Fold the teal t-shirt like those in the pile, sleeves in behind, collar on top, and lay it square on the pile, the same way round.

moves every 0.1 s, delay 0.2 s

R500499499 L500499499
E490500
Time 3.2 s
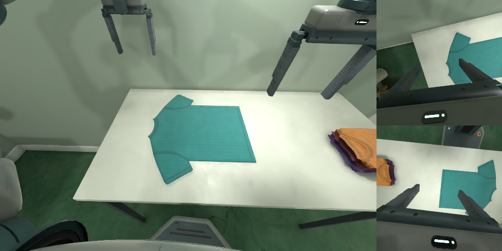C549 R572556326500600500400500510128e642504280 L450558398500600500600500490128e401505329 E505549

E466500
E433500
E400500
E378500
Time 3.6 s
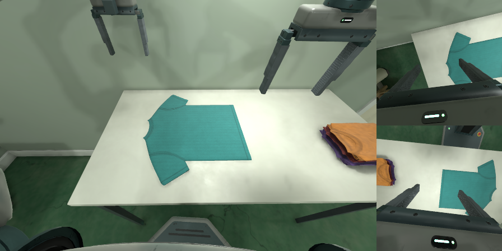C549 R561556334500600500400500498128e635504296 L431558391500600500600500502128e391505317 E499549

E372500
E382500
L500499498 E407500
E443500
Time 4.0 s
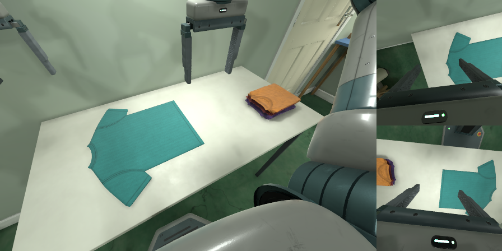C549 R501556350500600500415500448128e585504355 L360558334500600500585500552128e363505250 E468549

hold
hold
hold
hold
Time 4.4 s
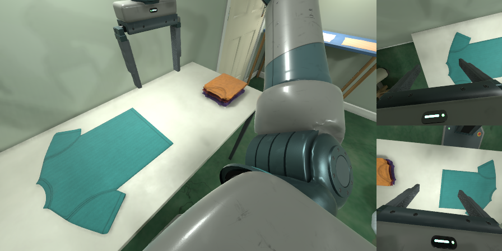C549 R478556348500600500426500432128e559504369 L343558305500600500573500568128e362505223 E457549

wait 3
R500496498e498497501 L501496499e500498503
R500490499e498491501 L501489499e500492503
R501482499e498483501 L501481499e500484503
R501474499e498477500 L501475499e501478504
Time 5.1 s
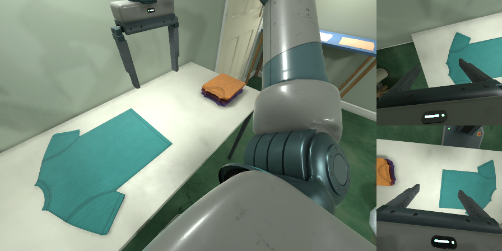C549 R478556348500600500427500432128e558504369 L343558304500600500573500568128e362505222 E457549

R501468498e498474500 L501469499e502475504
R500468498e497474500 L501469499e502474505
R500472499e497475500 L500471499e501476504
R500475499e498476501 L500475499e500477504
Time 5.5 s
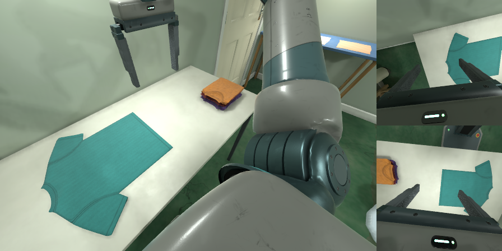C549 R478554348500600500427500432128e558503369 L343557304500600500573500568128e362505223 E457549

R501475499e498476501 L500475499e500477503
R501474499e498475501 L501474499e500476503
R501473499e498475501 L501473499e500475503
R501472499e498474500 L501472499e501475503
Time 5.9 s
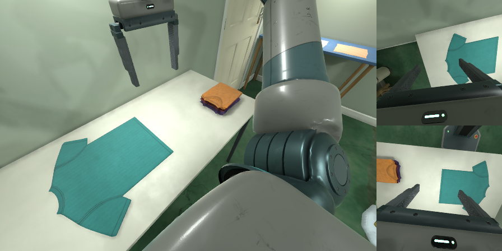C549 R478555348500600500427500432128e558503369 L343557304500600500573500568128e362505223 E457549

R501474499e498475500 L501474499e501476503
R500475499e498476501 L501475499e500477503
R500477499e498477501 L500477498e499478503
R500481499e498479502 L500481498e498480502
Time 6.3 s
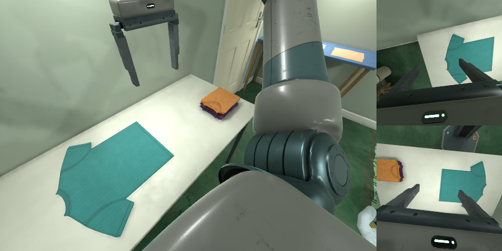C549 R478554348500600500427500432128e558503369 L343557305500600500573500568128e362505223 E457549

R501488499e499486502 L500488498e499487502
L501495499
hold
hold
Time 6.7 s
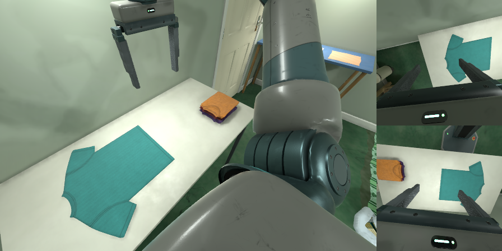C549 R478556348500600500427500432128e559504370 L343559304500600500573500568128e362506222 E457549

hold
hold
E503500
E520504
E550510
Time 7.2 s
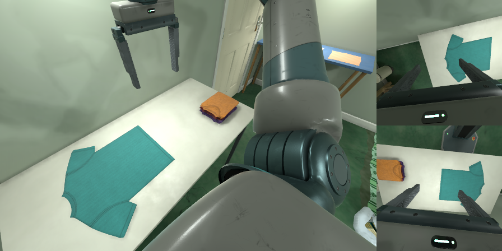C549 R478556348500600500427500432128e559504369 L343559304500600500573500568128e362506222 E457549

E585517
E611522
E621524
E613523
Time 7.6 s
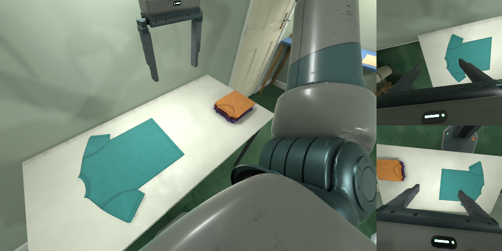C551 R505555351500600500413500451128e589503353 L364558340500600500587500549128e363505255 E470551

E589518
E554511
hold
hold
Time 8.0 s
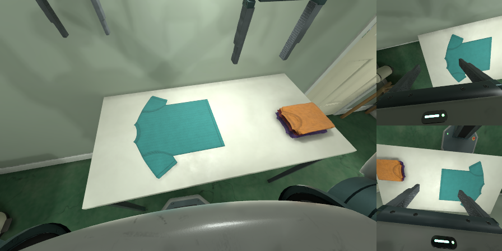C557 R558554337500600500400500495128e633501302 L426556391500600500600500505128e388503315 E497557

hold
hold
hold
hold
R499503498500502500500 L503502494500502500500
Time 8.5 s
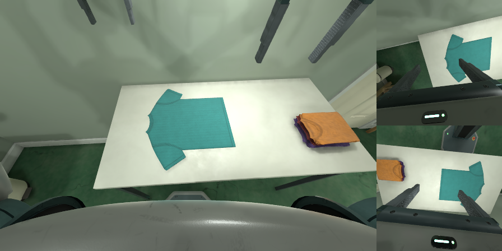C557 R563554334500600500400500501128e637501295 L435556395500600500600500500128e393503322 E500557

R498507498500504500496 L506505489500504500496
R498511497500505500500 L509509485500505500500
R498513497500506500495 L511511482500506500493
R498516496500508500500 L513513479500507500500
R497518496500509500496 L514515477500509500496
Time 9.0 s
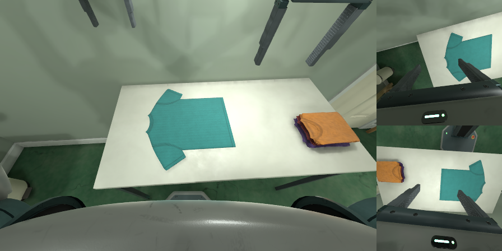C557 R563557334500600500400500505120e637502295 L437558391500600500600500495120e390504321 E500557

R497520496500510500500 L516517475500510499500
R497522496500511500495 L517519472500511499496e491505497
R497525496500512500500 L518521470500512499500
R497526496501512500494e501506503 L519523468500512500494
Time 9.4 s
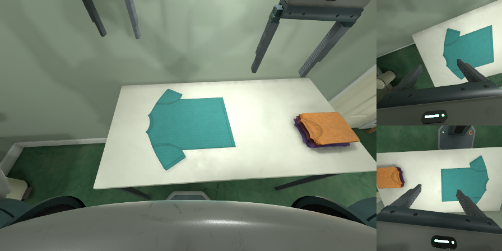C557 R562564333500600499401500517111e638505296 L443564383500600500599500484112e386505319 E500557

R496528495501513500500e500506504 L520525467499513500500
R496530495501514500494e499507505 L521527465499514500494
R496532495500515500500e499510508 L522529464499515499500
R496533496500515500494e499511509 L521531463500515499494
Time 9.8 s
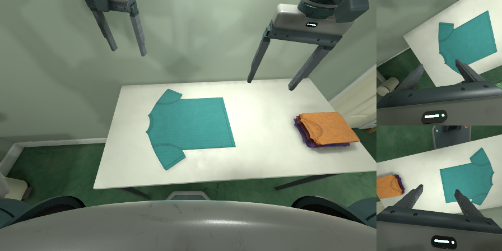C557 R561574332500600500405500533099e638507298 L450573372499600500595501468100e383508318 E500557

R496534496500516500500e499512510 L521532462500516499500
R495535495500517500493e499512510 L521534462500516500494
R496537495500517500500e498513511 L521535461499517500500
R496537495500517500494e498513511 L520536461499517500493
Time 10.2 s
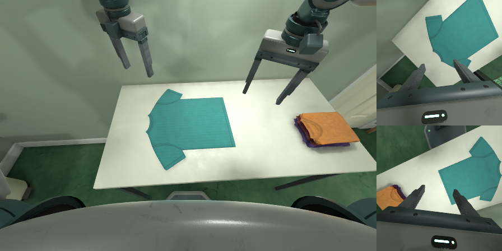C557 R560586331501600500414501551086e638511301 L458585359500600501587500450088e382512320 E500557

R496538496500517500500e496515513 L519537461499517499500
R496538496501517501493e496517512 L518537462500517499494
R495538496501517501500e495518513 L517538462500517499500
R496538495501517500494 L516538462500517500494
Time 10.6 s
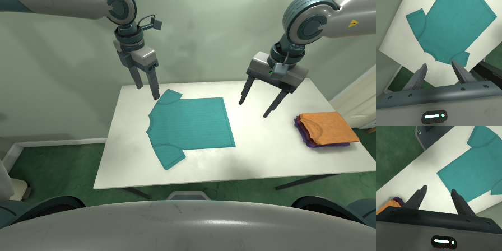C557 R558601330501600499427501568073e636516305 L465599345500600500574500433075e385517323 E500557

R496538496500517500500 L515537463499517500500
R496537496500517500494 L514537464499517500494
R496537496500517500500 L512537466499516499500
R496536496501516500495e494520512 L511536467500516499495e517523515
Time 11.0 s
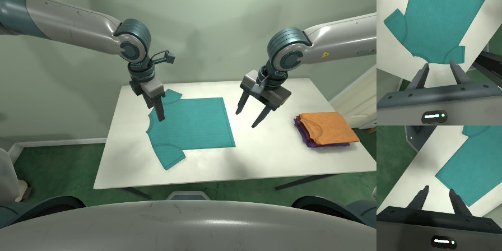C557 R557615329501600500443501582061e635523310 L471613332500600500558501419063e390524329 E500557

R496534497501515500500e494520512 L510535468500515499500e518523514
R496533497500514500495e493520512 L509534469500515500495
R497531497500514500500e495521510 L508533471500514500500
R497530497500513501496e495521508 L507532474500514500495
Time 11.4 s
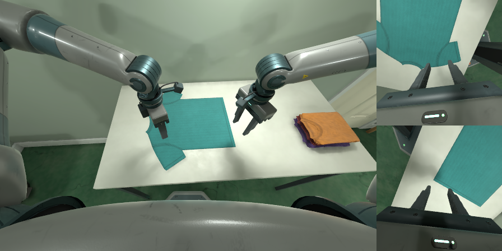C557 R555628328501600500461500592051e632530315 L475626320500600500541500409053e397532334 E500557

R497528498501512501500 L506530476500513499500
R497527498501511500497 L505529478500512499497
R498524498501510500500 L504526480500511500500
R498522498500510500500 L503524482500510500497
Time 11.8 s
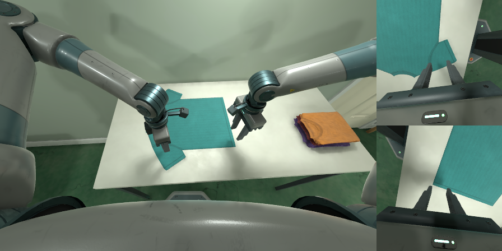C557 R554639327500600500477500597044e630538317 L477638311500600500524500403045e403542338 E500557

R498519498500509500500 L503521484500509500500
R498517498500507500496 L502520485500508500500
R498514499501506500500 L502516488500507500500
R499512499500505500500 L501513490500506500500
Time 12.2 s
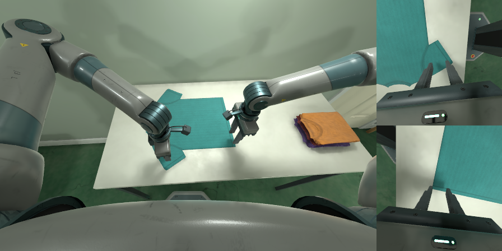C557 R554648326500600499489501599040e629544319 L479647305500600500512500401042e408551340 E500557

R499507499 L501508493
L500503496500501499497
L500500498500500499497
hold
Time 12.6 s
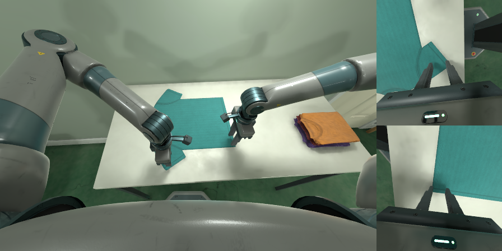C557 R554652326500600499494501600040e629547320 L479652302500600500506500400041e410554340 E500557

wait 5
R499498498 L499499499
hold
hold
L499499499
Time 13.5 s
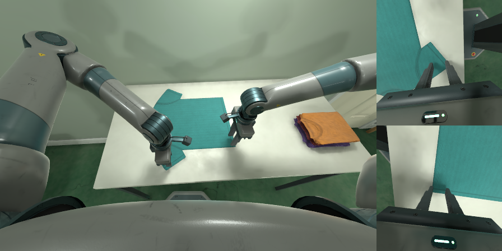C557 R554652326500600499494501600040e629547320 L479652302501600500506500400039e410554340 E500557

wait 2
R499501499 L499502499
R499503499 L499504499
R500506499501500500500e497503502 L499507499500500501500
R500508500 L499508499
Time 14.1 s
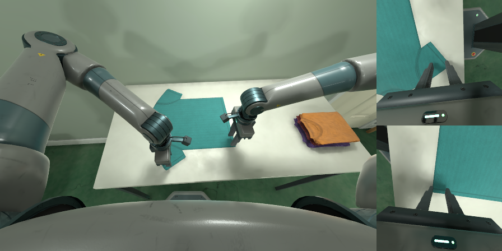C557 R553652326500600499494501600040e629547320 L479652302501600500506500400039e410555340 E500557

R500510500 L499510499
R499511500 L499511499
R499511500 L499511499
R500510500 L499510499
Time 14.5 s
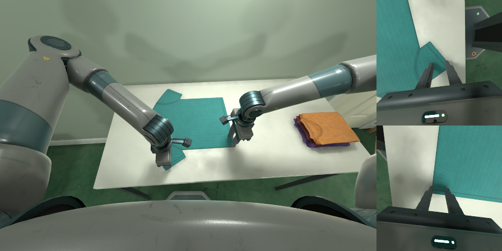C557 R553656326500600500494500600040e628549320 L479656302500600500506500400039e410558340 E500557

R500508500 L499508499
R500505499 L499506499
R500503499
hold
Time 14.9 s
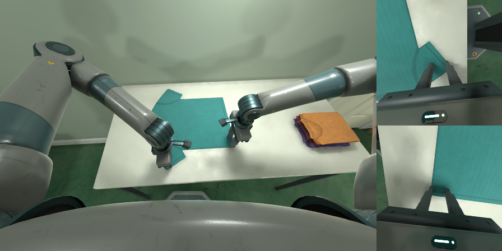C557 R553659327500600500494500600040e628552321 L479659302500600500506500400039e410561340 E500557

hold
R500502500 L499503500
R500502501500500500494 L499502501500500501496
R500502502 L499502502
R500502502500500500493 L499502502501500500495
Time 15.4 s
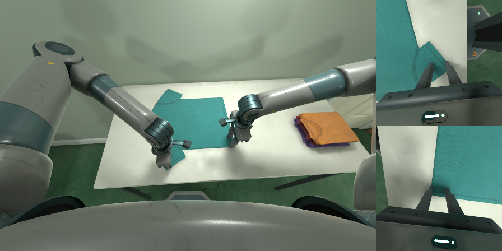C557 R554659327500600501494499600037e628552321 L479659303500600500505500400035e410560340 E500557

R500502502 L499502503501500500500
R500502502500500500497 L498502503500500500497
R500502503
R500502502500501500496 L499502503500500500495
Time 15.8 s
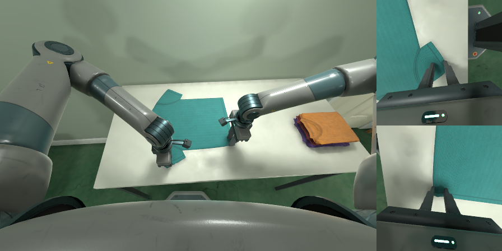C557 R553659328500600501494499600027e628551321 L479659303500600500505500400028e410560340 E500557

R500502503 L499502503e501498500
R500502502499500500496 L499502503501500500496e500496501
R500502503 L499502503e500499500
R500502502500500500496 L499502503501500500496e498499500
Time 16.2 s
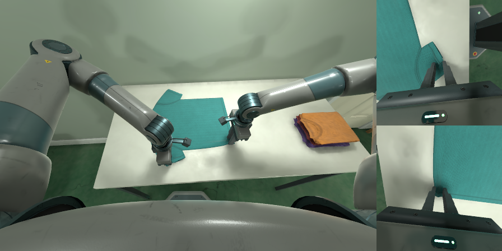C557 R553659329500600501494499600019e628551321 L479658304500600500505500400019e410558340 E500557

R499502502 L499502503e499499500
R499502502500500500496 L499502503500500500495e500500499
R499502503 L499502504
R500502504500500500494 L499502505500499501494
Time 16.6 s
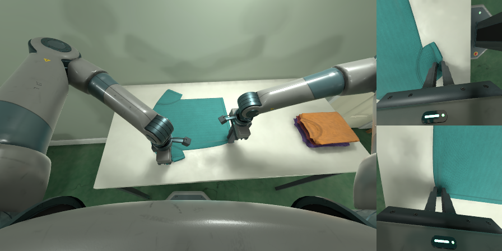C557 R553659330500600501494499600011e627551321 L479659305500600500505500400012e409558340 E500557

R500502503500500500494 L499502504501499501494
L499502502501500500500
hold
hold
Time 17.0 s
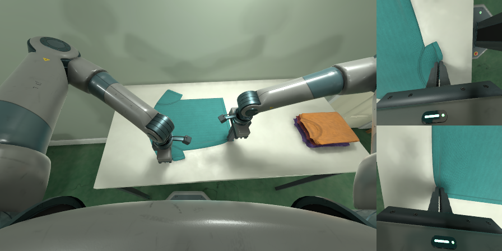C557 R553659331500600500494500600004e627551321 L479659307500600500505500400004e409558340 E500557

R500502500500500500490 L499502500500500500490
hold
hold
hold
hold
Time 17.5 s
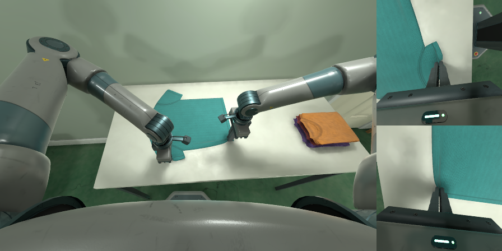C557 R553659331500600500494500600004e627551321 L479659306500600500505500400004e409558340 E500557

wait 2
R500498500498501499500 L499491501498500500500
R500494500495501499500 L499481501495500500500
R500491500493500499500e494490505 L499474504493500500500e494483500
R499490500492500500500 L499472505492500500500
R499490502492500500500e496494502 L498473509492500500500e488471496
R498491503492500500500e492494506 L499474512492500499500e489471495
